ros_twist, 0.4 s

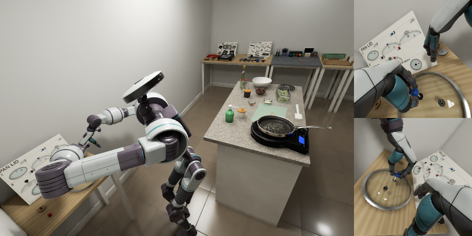R 600 -354 957, -1 0 -100, 94 35 -1, 119, tips 21 -14 152, 30 130 154, 6 130 154. L 677 -191 938, 0 0 -100, -85 53 0, 16, tips 21 -38 153, 34 -77 155, 9 -73 153. Base. Camera 161 872 1861, -21 -82 -54, -95 31 -10

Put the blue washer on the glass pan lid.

right_twist: {linear: {x: 0.000, y: 0.000, z: 0.000}, angular: {x: 0.00, y: 0.00, z: 0.00}}
right_gripper: {position: 0.119}
right_thumb: {thumb_x: 0.000, thumb_y: 0.000, thumb_z: 0.000}
right_index: {index_x: 0.000, index_y: 0.000, index_z: 0.000}
right_middle: {middle_x: 0.000, middle_y: 0.000, middle_z: 0.000}
left_twist: {linear: {x: 0.000, y: -0.001, z: -0.003}, angular: {x: 0.00, y: 0.00, z: 0.00}}
left_gripper: {position: 0.001}
left_thumb: {thumb_x: 0.000, thumb_y: 0.000, thumb_z: 0.000}
left_index: {index_x: 0.000, index_y: 0.000, index_z: 0.000}
left_middle: {middle_x: 0.000, middle_y: 0.000, middle_z: 0.000}
cmd_vel: {linear: {x: 0.000, y: 0.000}, angular: {z: 0.000}}
